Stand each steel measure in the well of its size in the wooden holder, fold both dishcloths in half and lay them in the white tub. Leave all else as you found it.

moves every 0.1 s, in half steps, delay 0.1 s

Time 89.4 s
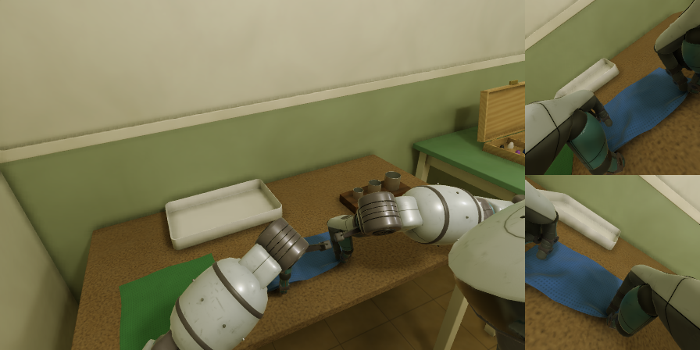C529 R545660410500600500473500596000t518545653i525561654m509556578e664631399 L498658393499600501528501404043t521485653i521398654m509446592e422652301

L498506507
L499504503
L498502501
hold
hold
hold
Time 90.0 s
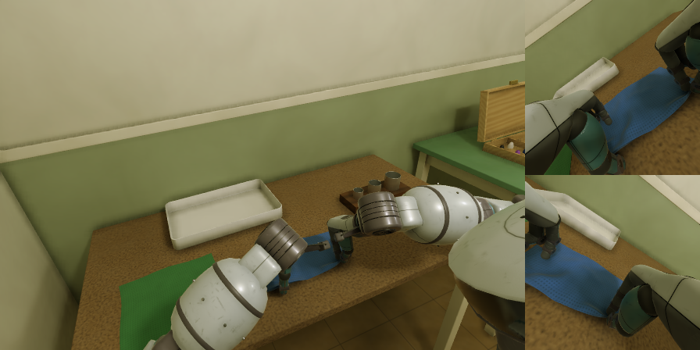C529 R545660410500600500473500596000t518545653i525561654m509556578e664631399 L498659394499600501528501404045t521486653i521396655m509446592e423653301

L500504500499500498500
L502508499499502498500
L502512499
L500516500
L500514500
L500508500
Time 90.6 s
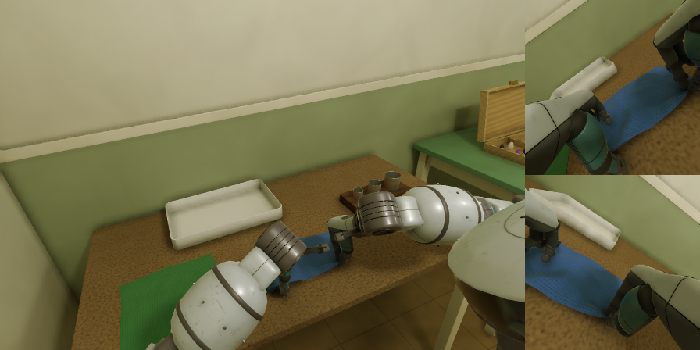C529 R545660410500600500473500596000t518545653i525561654m509556578e664631399 L498662394500600500527500404045t521486653i521396655m509446592e423654300

hold
hold
L499508498t500495500i500504500
L501508496t500491500i500507500
L500508494t500488500i500511500
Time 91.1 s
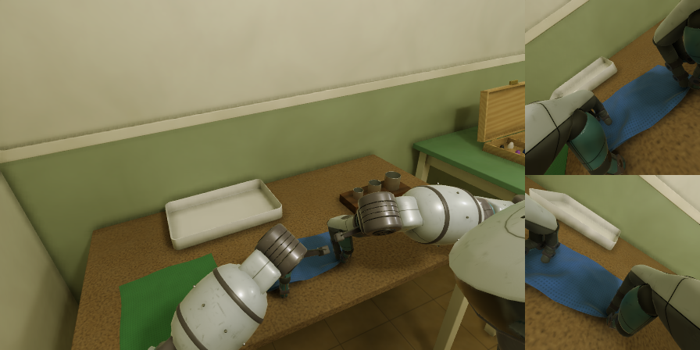C529 R545660410500600500473500596000t518545653i525561654m509556578e664631399 L498662393500600501527501404043t521485653i521397655m509446592e423654299

L500510494t501488500i501512500
L501510496t501489500i502512500
L501510496t500489500i501512500
L502510495t500489500i501513500
L502510493t500488500i501508500
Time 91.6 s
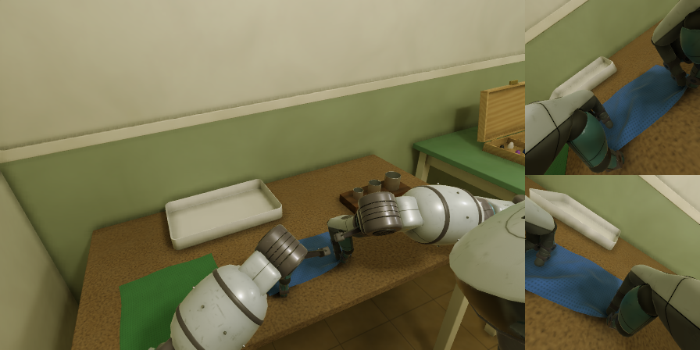C529 R545660410500600500473500596000t518545653i525561654m509556578e664631399 L499662392500600501527501404029t521477654i521408656m509446592e422654299

L502512493t500494499i501509499
L500512494t500493499i501508499
L501512496500500500500t501493498i501509498
L502512493t502483496i503520495m500500497
Lt503473493i505528492m500501496
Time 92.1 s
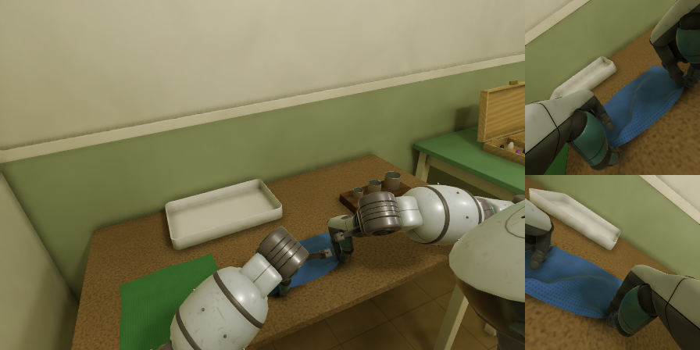C529 R545660410500600500473500596000t518545653i525561654m509556578e664631399 L499662390500600501527501404016t521469653i523420653m509446592e422655298

Lt503472492i504524492m500500496
L499506503i502514495m500500496
Lt501491498i501505499m500500496
Lt500496500i500500501m500500496
Lt500499501i500498502m500500496
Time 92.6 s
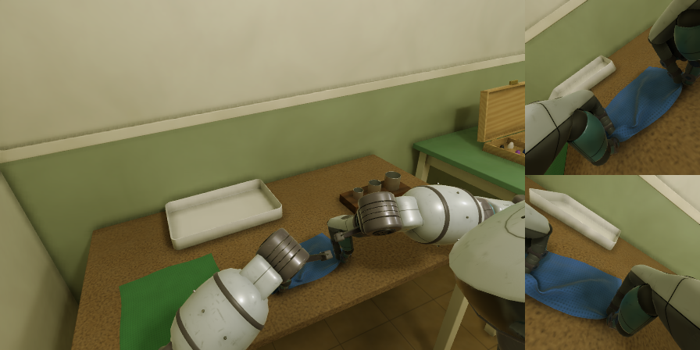C529 R545660410500600500473500596000t518545653i525561654m509556578e664631399 L499663390500600501527501404000t523454650i526433651m509446585e422655298

Lt500501501i499497502m500500496
Lt499503501i499497502m500500497
Lt499504502i499496502m500499498
Lt500500501i500499501m500499501
Lt500495499i500505499m500499501
Lt500492498i501508498m500499500
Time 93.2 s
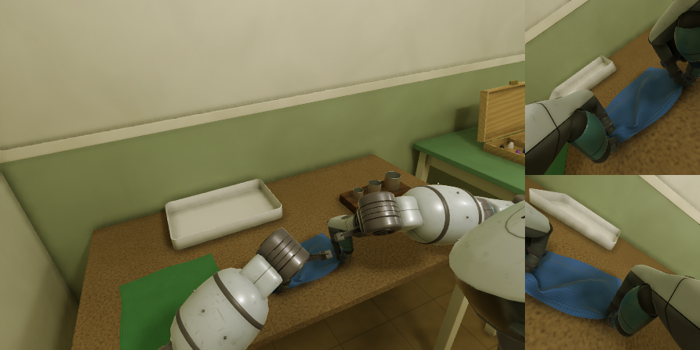C529 R545660410500600500473500596000t518545653i525561654m509556578e664631399 L499663390500600501527501404000t522453651i525433653m509445581e422655298

Lt500491497i501508497m500499498
Li501508497
hold
Lm500500499
L498504501
R501498502 L498502501
R499490503 L498492501
R498480501 L499478503
R499472503 L498464507
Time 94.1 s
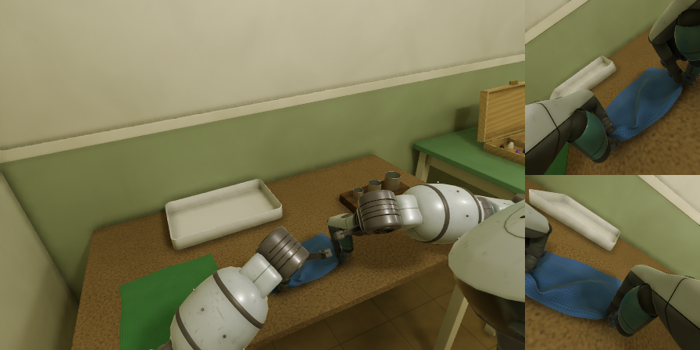C529 R545658410500600500473500596000t518545653i525561654m509556578e664630400 L499661390500600501527501404000t522453651i525433653m509444579e422654299

R498462507 L497454514
R498458511 L495448523
R497456514 L492448532498500501500e504470541
R497458514 L491452535e499458539
R495458515 L493456534e492446532
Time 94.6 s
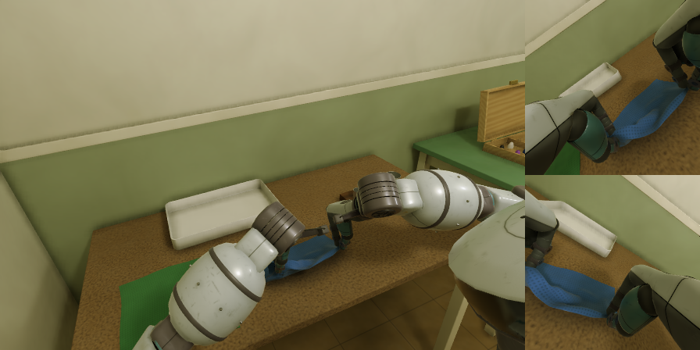C529 R544646413500600500473500596000t518545653i525561654m509556578e661625402 L498647397500600500527500404000t522453651i525433653m509444579e423647308

R496466512 L493464528e491452522
R496478508 L493476517e496470512
R499490504 L499490509500500500500e500492506
hold
L500500500
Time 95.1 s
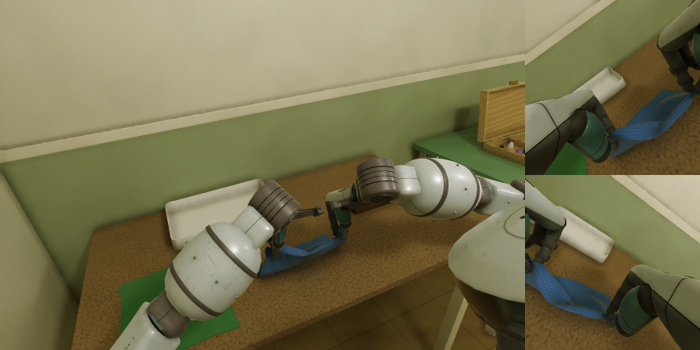C529 R544641415500600500473500596000t518545653i525561654m509556578e660622403 L497642401500600500527500404000t522453651i525433653m509444579e422640312

hold
hold
hold
R500494500 L500494500
R498484501e501476504 L499484503
R495462504e499450509 L495462504e487454507
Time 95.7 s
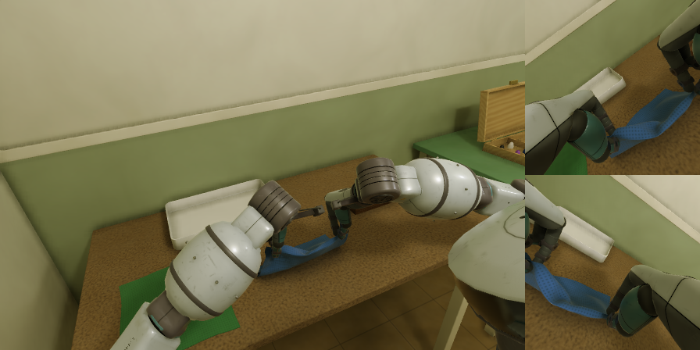C529 R544640415500600500473500596000t518545653i525561654m509556578e660620403 L497641401500600500527500404000t522453651i525433653m509444579e422639312

R488440508e488442513 L488442508e483434511
R471428519e474426516 L471428521e490442512
R453428536e457430517 L455430533e487440505
R435444551500498500500e439454520 L436446546499498498500e480436490
R423464557 L423464553500496500500e483456487
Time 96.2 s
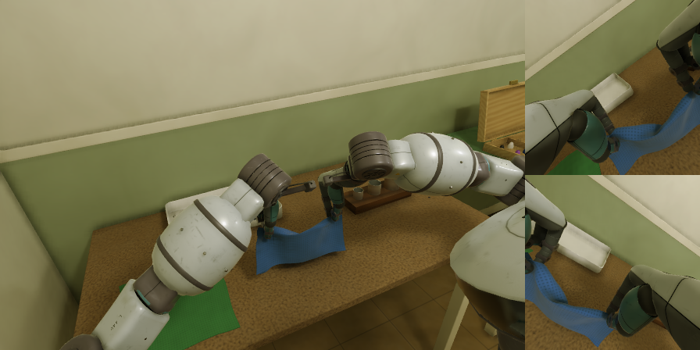C529 R536624421500600500473500596000t518545653i525561654m509556578e651603408 L489625407499600500527500404000t523453651i525433653m509444579e418622314

R417482564500496500500 L419482559502496499500e493482492
R415494564 L417494559e495494491
R417502564503496501500 L417500559502496499500e495496493
R417500564 L418502557
R419500563503498503500 L420502556503496501500
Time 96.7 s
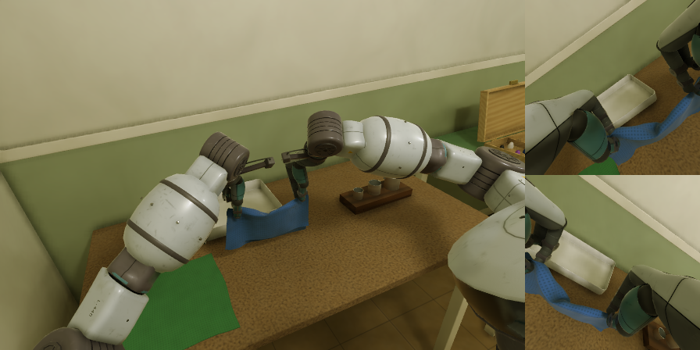C529 R514620438501600499469501595000t518545653i525561654m509556578e629600411 L467621423501600499531499405000t522453651i525433653m509444579e416618312

R418502561503496501500 L421502558
R418504561503496501500 L421502558501496502500
R419502563 L421502558
R420504562503498503500 L423504557503498501500
R423506559 L424512555503498501500
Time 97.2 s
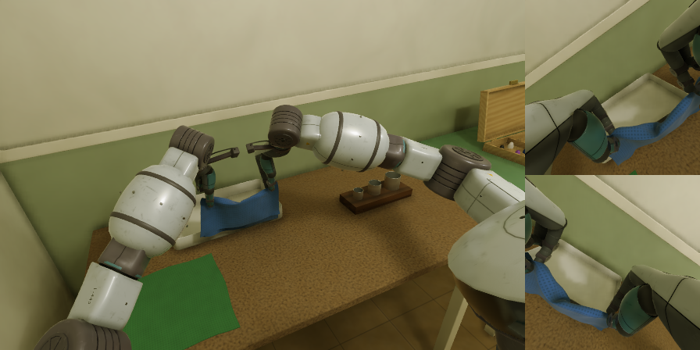C529 R492620455501600499467501594000t518545653i525561654m509556578e607597411 L446621439500600499533499406000t522453651i525433653m509444579e419617317

R432524554503498501500 L433542551503498501500
R443542548 L446574545
R463560539 L468598535
R480568533 L483600525
R489562536 L492580524
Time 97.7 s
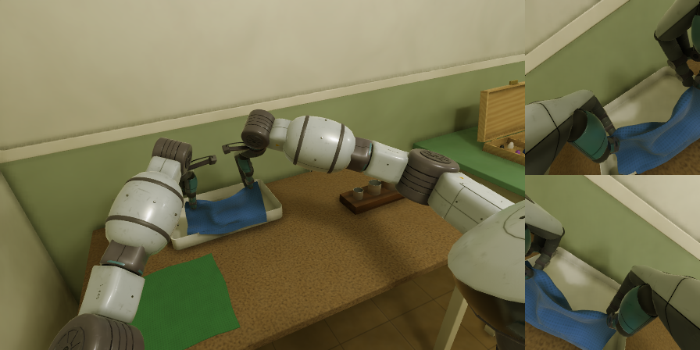C529 R477629468501600499466501594000t518545653i525561654m509556578e593601409 L431637450501600499534499406000t522453651i525433653m509444579e422624319

R487550541 L492554531
R483540547 L489536536
R481538549 L488530536
R481540549 L485526535
R483542547 L487526534
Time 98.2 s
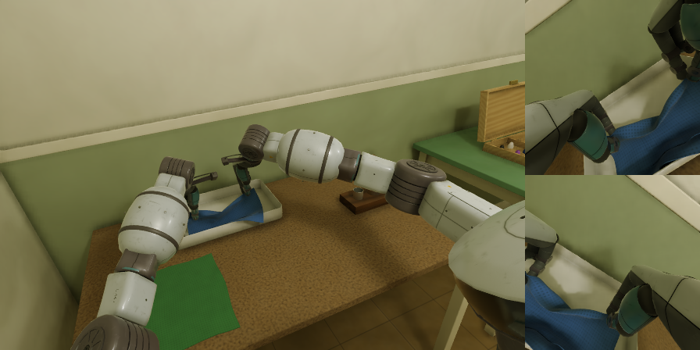C529 R473642480501600499466501594000t518545653i525561654m509556578e584604406 L428649459500600499534499406000t522453651i525433653m509444579e426628325

R484544544 L488528532
R483546542 L490528531
R485546541 L489528529
R486544537 L491528529e515498518
R488540532 L489524523
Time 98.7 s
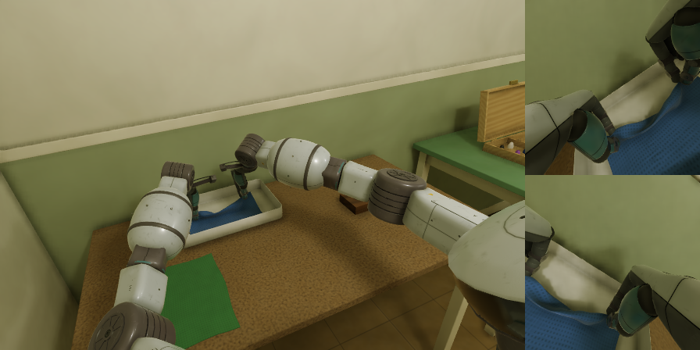C529 R469654492501600499466501594000t518545653i525561654m509556578e570607401 L425657468500600499534499406000t522453651i525433653m509444579e432628332

R488532526 L492518520
R492522518e469492484 L496512512
R497512510e487492494 L498506505
Re500496500 L499502503
hold
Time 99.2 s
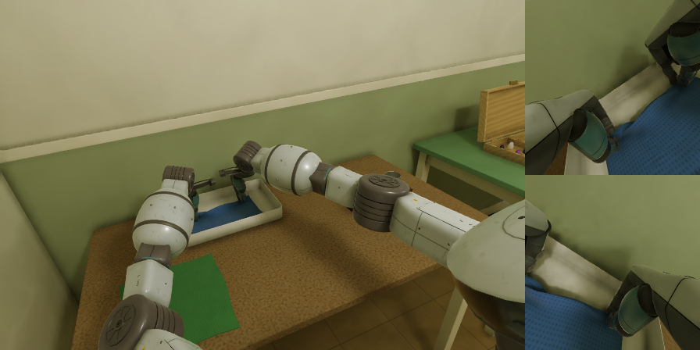C529 R467660497500600500466500594000t518545653i525561654m509556578e563607397 L423661472500600500534500406000t522453651i525433653m509444579e434628334

hold
hold
R498502501t506521493 L500502500t500491498
Rt505508497i501494497m500499503 Lt500502500i500497500m500500502
R500502500t504484501i498522502m500500507 Lt499521503i497477503m500500506
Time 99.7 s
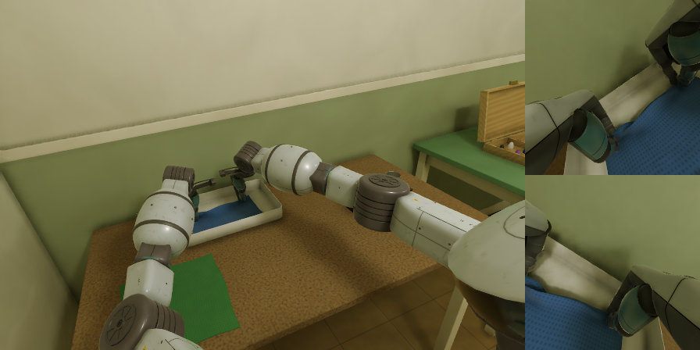C529 R467660497500600500466500594000t518545652i525562654m509556578e563606397 L424661472500600500534500406000t522453651i525433653m509444579e434628334

Rt504467501i497536501m500499512 Lt499535502i497469503m499501512
Rt502466501i496537500m500499511 L500494500t499534501i497473502m499501506
R500498500t500480500i498523499 L499486498t500526498i499477498m500500503
R500492500i499511499 L497464492t500510499i499488499m500500504
R499480498 L496446482t500500499i500496499
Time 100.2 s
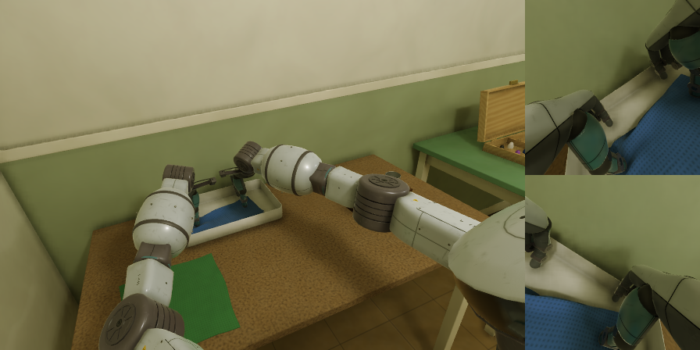C529 R467660497500600500466500594046t521512653i522602655m508554592e563606397 L424659472500600500534500406052t522493653i521395655m509445589e433627334

R498458488 L492440460t500496500i500502500
R497438473 L489446438t500497501
R494436449e552460526 L485460423e450496433
R489448423e561462527 L484478414e449502423
R487470405 L482492409e452508419
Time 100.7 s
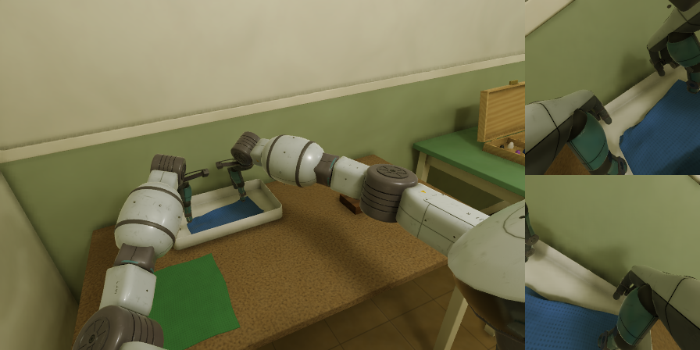C529 R466647489500600501466499594049t521511654i521605655m508554593e573598402 L421645457499600500534501406050t521490653i521394654m508446593e422625319

R484488397 L482500409e455510416
R486498395 L482504409e459510415
R486502395 L481504411e463506414
R486502397 L483502411e465500415
R484502395 L482502409497498499500e469496413
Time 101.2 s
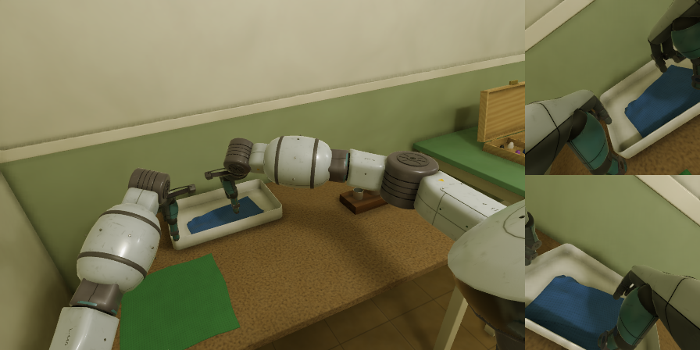C529 R462644462500600501466499594049t521510654i521605655m508554593e583597406 L416645433499600501534501406049t521490654i521394654m508446593e411627296

R483502393497498499500 L482500409e472492410
R483500393 L482502409
R486502395 L483502411
R486502395 L483502411
R484502395 L483502411
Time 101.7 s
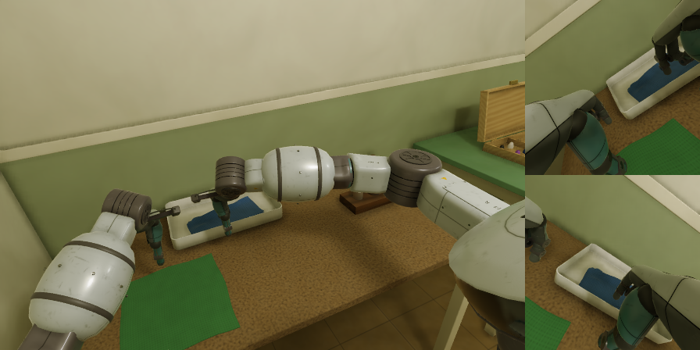C529 R457645433500600501465499594049t521511654i521605655m508554593e582596405 L411645408499600500535501406049t521490654i521394654m508446593e404624271

R483502393 L483502411
R483504393 L483506411
R484510395 L484512412
R486524401 L484526421
R488540413 L486540431
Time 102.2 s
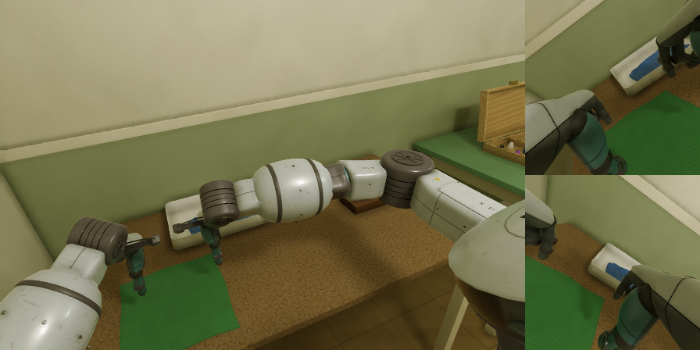C529 R453646405500600501465499594049t521510654i521605655m508554593e575596403 L406647384499600500535501406049t521490654i521394654m508446593e402615244

R490550442 L489548453
R493550469 L493546475500500500500
R498536488e497528499 L499532492
R501520497e500520500 L499516498
R500506500e503506501 L500506500
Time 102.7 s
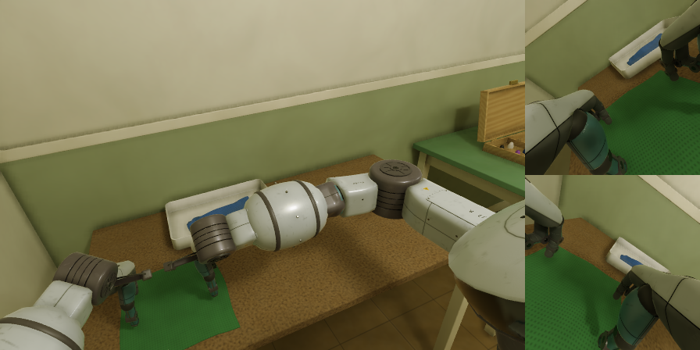C529 R451657394500600500465500594049t521510654i521605655m508554593e572602401 L404658375499600500535501406049t521490654i521394654m508446593e403611235

hold
hold
hold
R499508496500496500500 L502506493500496500500
R495516493501492502500 L503514484500494500500
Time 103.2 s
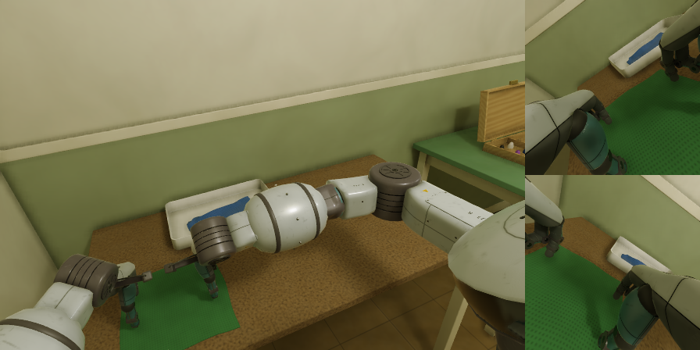C529 R451658393500600500465500594049t521510654i521605655m508554593e571602401 L404659375500600500535500406049t521490654i521394654m508446593e403611234

R496520495 L502518487
R499518498500498500500 L501518496500498500500
R500514500 L500514500
R500510500 L501510502
hold
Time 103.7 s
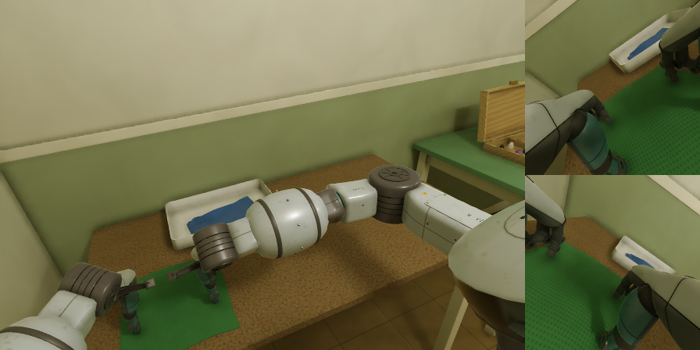C529 R451662393500600501462499592049t521510654i521605654m508554593e572604401 L404663373500600500538500408049t521490654i521395654m508446593e403610233

L500504500
hold
Lt500499499
Rt500502499i500498500 Lt500500499i500503500
R499508503t500505500i500494500 L500506500t500497500i500506500
Rt500508500i500491500 L500508500t500493500i500509500
R500508500t500512500i500488500 Lt501490500i501512500
Rt500512500i501488500 Lt500487500i501512500
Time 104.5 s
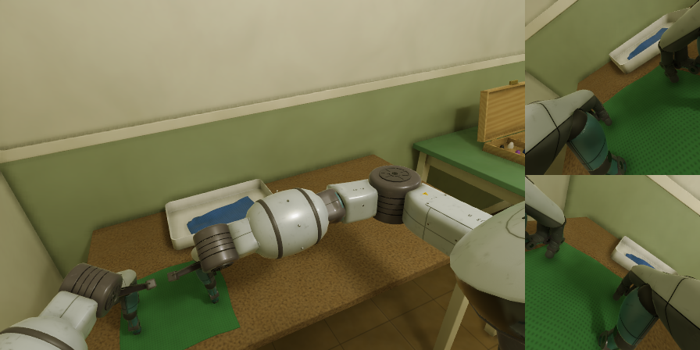C529 R451662392499600501462499592043t521514653i521601655m508554593e572604401 L404663373499600500538501408044t521486653i521400654m508446593e403610233

Rt501511500i501501500 Lt500488500i501512500
Rt501511500 Lt500495500i501512500
Rt500511500 Lt501503500i502512500
Rt500511499 Lt501496499i501506499
Rt501512499 Lt501483498i502517497m500500497
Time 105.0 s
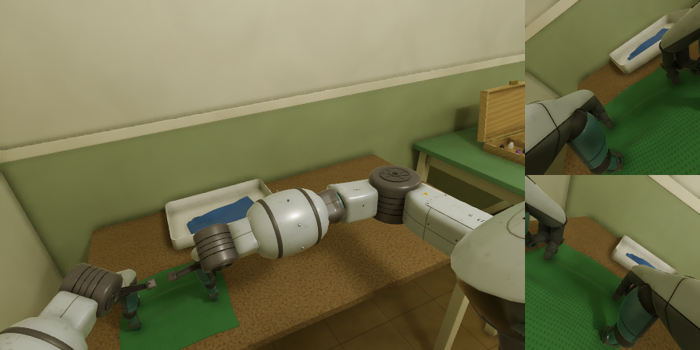C529 R451662392500600500461500592037t521520654i521601654m508554593e572604401 L404662373499600501538501408033t521480653i522408655m508446593e403610233

Rt501513499 Lt502471495i504527493m500501496
R499510504t501505499i500494500 Lt502471493i504528492m500500496
Rt502516497i502482499m500500497 Lt502477494i503519494m500500496
Rt503527494i504472496m500499496 Lt501488497m500500496
Rt502527493i504469494m500500496 Lt500490498i501508499m500500496
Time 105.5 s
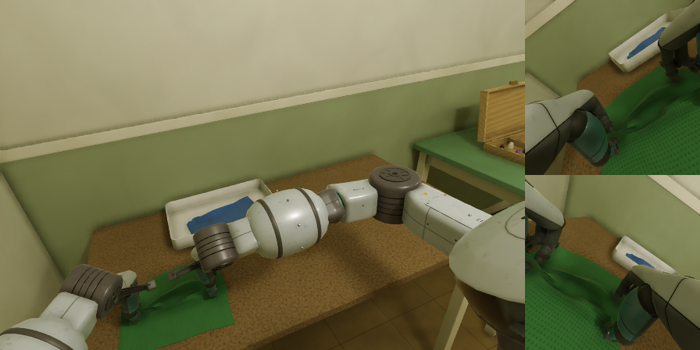C529 R451662393499600501462499592013t523539651i522591654m509554590e572604402 L404663373500600500538500408000t523454649i526434649m509446586e403610233

Rt501520494i503473493m500500496 Lt500493499i500505500m500500496
Rt501513496i502484496m500500496 Lt500497500i500502501m500500496
Rm500500496 Lt500499501i500500501m500500496
Rt500508498i501491498m500500496 Lt499501501i499499501m500499497
Rt500505500i501494499m500500496 Lt499502501i499498501
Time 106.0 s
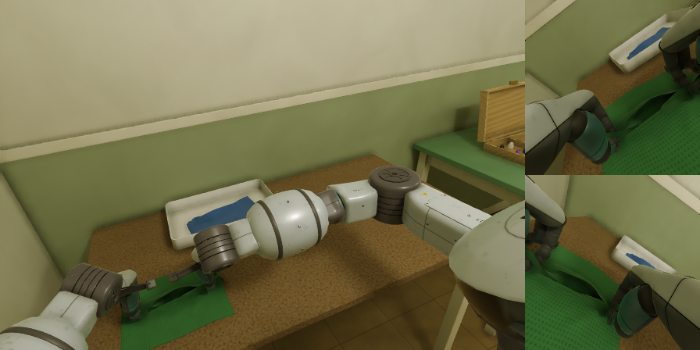C529 R451663392499600501462499592000t523552648i525572651m509554584e572605401 L404663373500600500538500408000t523454651i525433652m509445580e403610233

Rt499500501i500498500m500500496 Lt499504501i499497501m500499501
Rt499500501i500498500m500501497 Lt499503501i499498501m500500503
Rt500503500i501495499 Lt499499500i500502500
Rm500502499 L498508501t500493498i501507498m500500501
Rt500505499i501494499 Lt500492498i501508497m500500499
R499508503 Lm500500498
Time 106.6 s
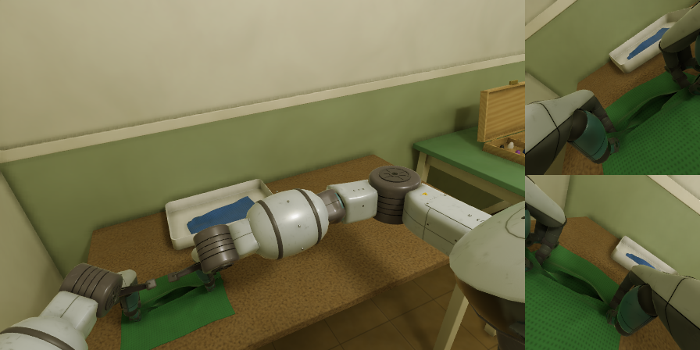C529 R451663392499600501462499592000t523552650i525573652m509556579e572605401 L404663373500600500538501408000t523454651i525434653m509445582e403610233

Lt500492498i501508498m500500498
Rt500506498i501493498 Lm500499498
Lt500491497i501509497
L500508500t500490497i501509497
hold
R500506500 L500506500
R500502500 L500502500
R501486502 L498486501i502510497
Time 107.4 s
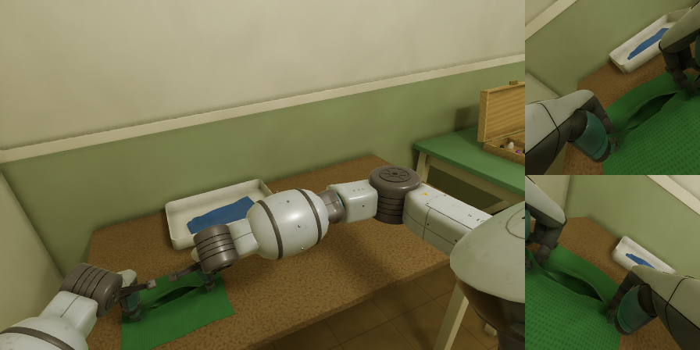C529 R451663392499600501462499592000t523552650i525572653m509556579e572604401 L404663373500600500538501408000t523454652i525434653m509444579e403610233

R501464502 L498464501
R500442500t500507498 L500442500t501489497i502510496
R499428498499500498500 L501428497499500498500t500488497i501510496
R500438500 L500438500
R498460501i501492498 L498462501i502511496
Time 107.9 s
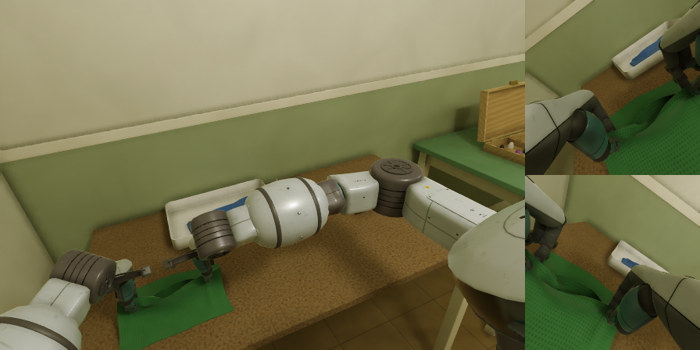C529 R451649392500600500462500592000t523552650i525572653m509556579e571596401 L404650373500600500538500408000t522453652i525434654m509444579e403609234

R499482503 L499484503t501488496i502512496
Rt500507498 L501494502
Ri501492497
Rt500508497i501491497 L500500500t501487496i502513495
hold
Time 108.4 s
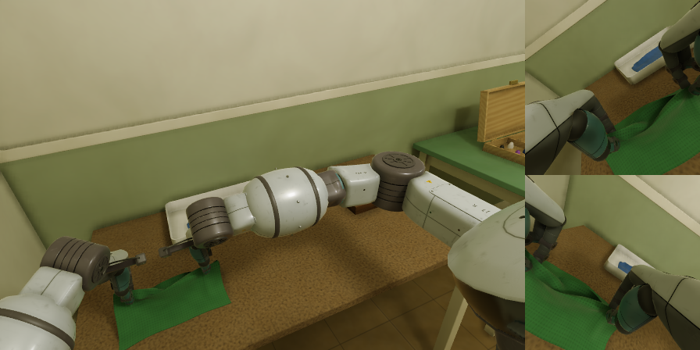C529 R451646393500600500462500592000t523552651i524572653m509556579e571595401 L404646373501600500538500408000t522453653i525434654m509444579e403609235

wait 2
R500494500 L500494500
R501484502 L501484502
R502460506 L502460506
R505438513 L505438513
R513422531 L513424531e493518558
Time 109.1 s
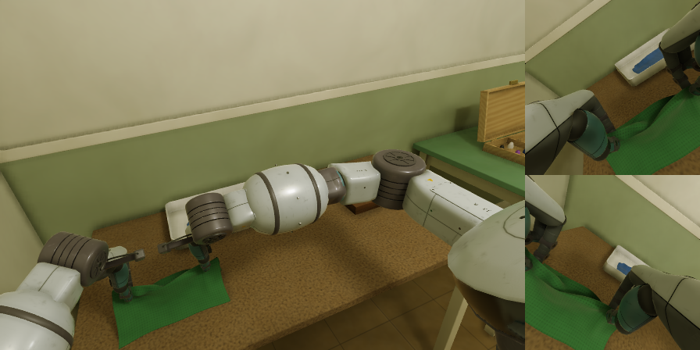C529 R451640393500600500462500592000t523552651i524572653m509556579e572590401 L404640374501600500538500408000t522453653i525434654m509444579e402610238

R523424551498502501500 L521424552e493524592
R531440576 L531440576
R537462591 L537462593498502501500
R541480598500502500500 L540482600
R543492597 L540494600501502502500
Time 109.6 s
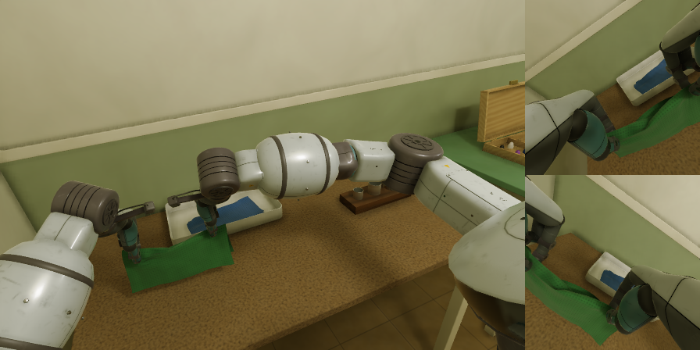C529 R459624411500600499463501593000t523552651i524572653m509556579e583584405 L412624392501600499537499407000t522453653i525434654m509444579e403619268

R542498593500502500500 L541500598
R542500593 L541500598501502502500
R541500596 L541502598e528504601
R541502596502502499500e538514510 L539502598500502500500e530498596
R542500593503504501500 L539502597
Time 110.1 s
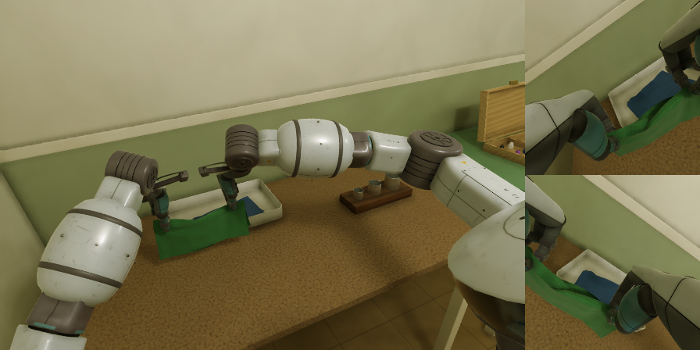C529 R470623437501600499464501593000t523552651i524572653m509556579e595586408 L424624419501600499536499407000t522453653i525434654m509444579e410621297

R541502591 L538502595503502501500
R539502592 L540502594
R538506588 L537508591
R530524578 L529528581
R520544567 L518546568
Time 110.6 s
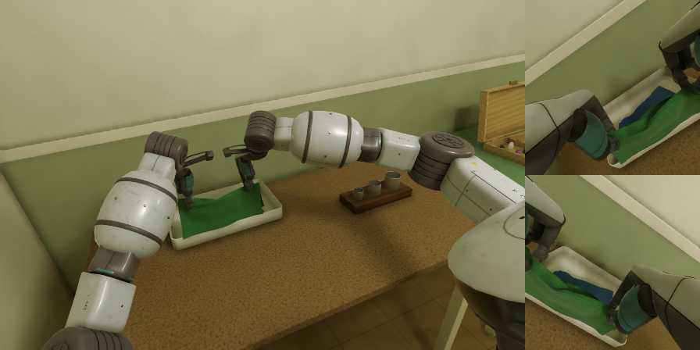C529 R482624462500600499465501594000t523552651i524572653m509556579e602589410 L435625444501600499534499406000t522453653i525434654m509444579e422621320

R504558552 L502560552e520516525
R491560539 L489562540
R483552540 L482554538
R480540545 L480546545
R480540550 L480542550
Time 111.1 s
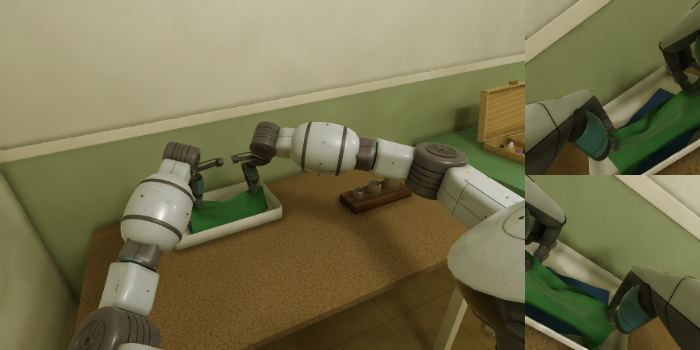C529 R481639476501600499465501594000t523552651i524572653m509556579e596596409 L434639458500600499534499406000t522453653i525434654m509444579e427625328

R480540552 L480544552
R481542549 L479546548
R482544545 L480546545
R483546542 L483546542
R484544540 L484546540
